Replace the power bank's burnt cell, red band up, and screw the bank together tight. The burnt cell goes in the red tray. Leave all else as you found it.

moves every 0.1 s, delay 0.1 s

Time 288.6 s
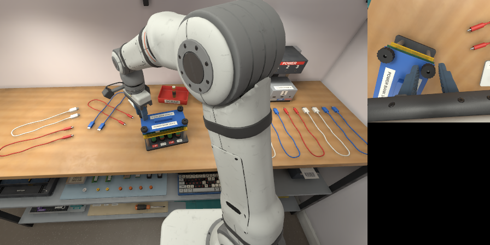C549 R460620363500600500425500567033e512525296

R500500500500439500500
R500500500500439500500
R501500500501443500486
R501500500501462500500
R500500500500484500500
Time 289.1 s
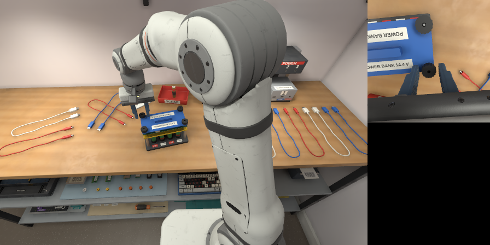C549 R460620363500600500405500468033e512524295

R499500500500496500500
hold
hold
R500500500500500500494
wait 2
R500500500500525500500
R500500500500550500500
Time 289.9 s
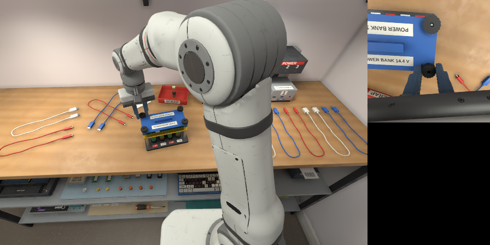C549 R460620363500600500407500464024e512524295

R500500500500561500500
R500500500500561500500
R500500500500561501500
R499500500500561501500
R499500500500562501500
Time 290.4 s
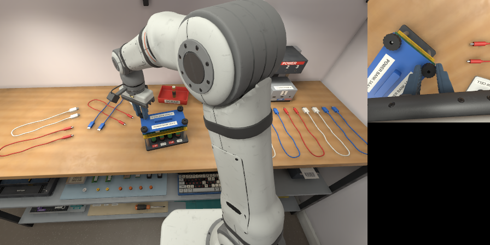C549 R461620363500600500418500558024e512524295

R499500500500562501500
R499500500500561501500
R499500500500561501500
R499500500500562501500
R499500501500562501500
